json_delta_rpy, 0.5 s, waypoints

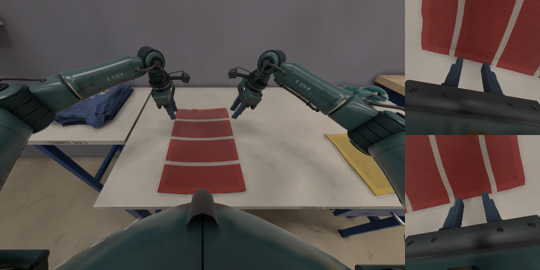R 562 -129 920, 12 34 -93, 99 0 13, 35. L 563 119 915, 13 -14 -98, -99 0 -13, 36. Base. Head 0 46. Camera 110 0 1248, 70 0 -72, 0 -100 0

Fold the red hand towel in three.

{"right": {"position": {"x": -200.6, "y": 3.1, "z": -23.8}, "rotation": {"roll": -10.9, "pitch": 6.5, "yaw": -1.2}}, "left": {"position": {"x": -199.4, "y": 3.7, "z": -21.1}, "rotation": {"roll": 0.0, "pitch": 6.5, "yaw": 0.1}}, "base": {"forward": -0.1, "left": 0.0, "turn_left": 0.0}, "head": {"pan": -0.1, "tilt": 0.0}}
